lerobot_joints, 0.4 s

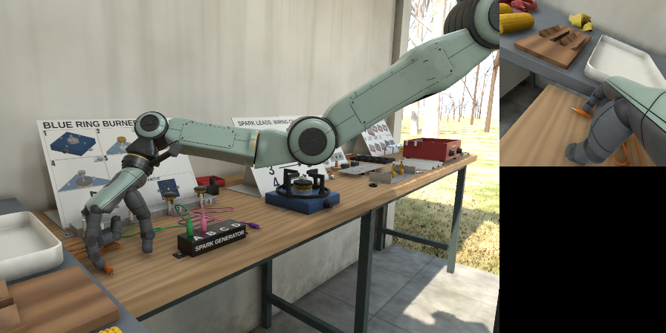R joints -9 50 49 34 -84 -40, 746 250 885, -25 12 -96, 57 82 -4, 47, tips 19 11 148, 19 101 149, 8 52 89, -13 48 79. Torso joints 608. Camera 381 761 1152, 22 -96 -17, -97 -22 0
{"j1.pos": -9.3, "j2.pos": 49.7, "j3.pos": 49.3, "j4.pos": 34.4, "j5.pos": -83.6, "j6.pos": -39.7, "grip.pos": 40, "thumb_x.pos": 19.5, "thumb_y.pos": 10.8, "thumb_z.pos": 148.3, "index_x.pos": 18.9, "index_y.pos": 100.8, "index_z.pos": 148.9, "middle_x.pos": 8.3, "middle_y.pos": 52.1, "middle_z.pos": 89.2, "ring_x.pos": -13.4, "ring_y.pos": 48.1, "ring_z.pos": 79.5, "t1.pos": 607.7}

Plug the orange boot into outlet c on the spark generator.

{"j1.pos": -9.0, "j2.pos": 52.6, "j3.pos": 42.9, "j4.pos": 36.7, "j5.pos": -82.6, "j6.pos": -38.8, "grip.pos": 40, "thumb_x.pos": 19.4, "thumb_y.pos": 10.9, "thumb_z.pos": 148.3, "index_x.pos": 18.9, "index_y.pos": 99.5, "index_z.pos": 149.0, "middle_x.pos": 8.3, "middle_y.pos": 52.1, "middle_z.pos": 89.3, "ring_x.pos": -13.5, "ring_y.pos": 48.7, "ring_z.pos": 79.1, "t1.pos": 607.5}
